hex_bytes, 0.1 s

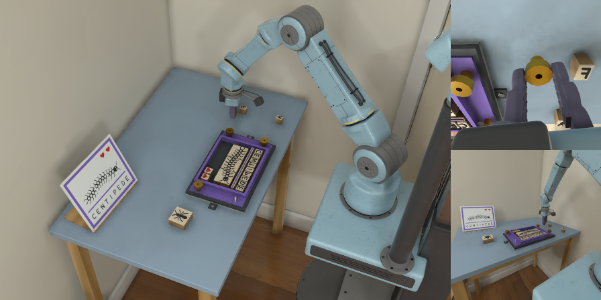R 24 1280 1413, 0 100 0, 18 0 98, 25. Base. Camera 1331, 0 72 70, 100 0 0

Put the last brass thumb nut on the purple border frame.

7EE72675F7FA80764BFFF800800800
